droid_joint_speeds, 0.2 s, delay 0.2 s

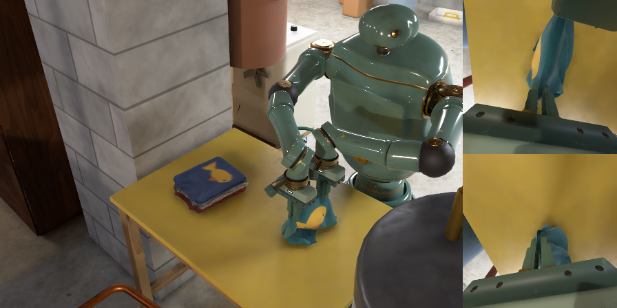R joints 104 -13 -98 45 -116 102 23, 582 80 135, 0 -1 -100, 5 -100 1, 7. L joints 108 26 -101 112 120 -96 117, 451 74 134, 0 0 -100, 5 -100 0, 9. Torso joints 217. Base. Camera 1382 776 1098, -52 -63 -58, -75 66 -3

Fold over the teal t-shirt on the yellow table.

[0.00, 0.00, 0.00, 0.00, 0.00, 0.00, 0.00, 0.96, 0.05, -0.01, 0.01, 0.00, 0.06, -0.02, 0.01, 0.67, 0.000, 0.000, 0.000, 0.00]
